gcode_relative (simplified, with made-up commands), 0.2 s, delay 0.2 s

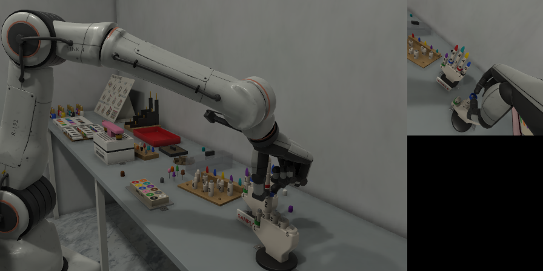R 418 -441 153, 8 4 -100, 96 -26 7, 5, tips 25 47 155, 26 84 156, 9 62 94, -14 59 85, -30 58 77. Base. Camera -327 -705 508, 82 50 -26, 53 -85 2

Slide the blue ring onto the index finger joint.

G91 G1 X0.0 Y0.0 Z0.0 A-0.4 B-4.6 C0.0 S1.3
M100 (thumb) 1.2 0.9 0.2
